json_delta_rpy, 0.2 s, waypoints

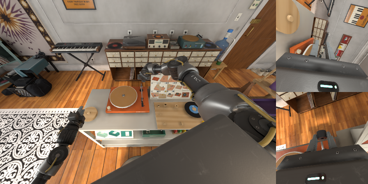R 765 -375 165, 61 -26 -75, -43 -90 -3, 31. L 600 199 206, 93 -27 -26, 25 -7 97, 22. Base. Head -24 49. Camera 122 -32 790, 60 -27 -75, -41 -91 0

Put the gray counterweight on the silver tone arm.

{"right": {"position": {"x": 19.8, "y": 6.5, "z": -44.5}, "rotation": {"roll": -3.9, "pitch": -4.4, "yaw": 2.1}, "grip": 0.00}, "left": {"position": {"x": 0.0, "y": 0.1, "z": 0.0}}}
